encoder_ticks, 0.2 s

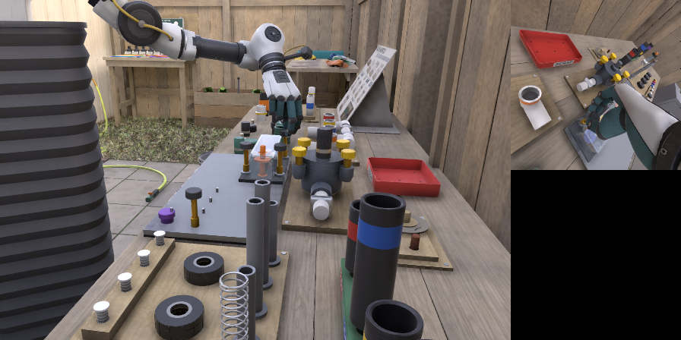R joints 42 -1 39 -38 -85 99, 569 -325 98, 1 0 -100, -6 -100 0, 16, tips 19 33 123, 25 60 124, 6 68 126, -10 42 56, -22 42 51. Torso joints 450. Base. Camera 127 -1180 326, 37 87 -33, 92 -39 0
2526,2033,2491,1614,1082,3180,16,19,33,123,25,60,124,6,68,126,-10,42,56,-22,42,51,450,0,0,2048

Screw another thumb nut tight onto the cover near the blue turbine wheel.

2421,2044,2667,1634,1165,2937,35,9,19,124,25,69,125,6,72,126,-10,40,61,-22,40,54,450,0,0,2048
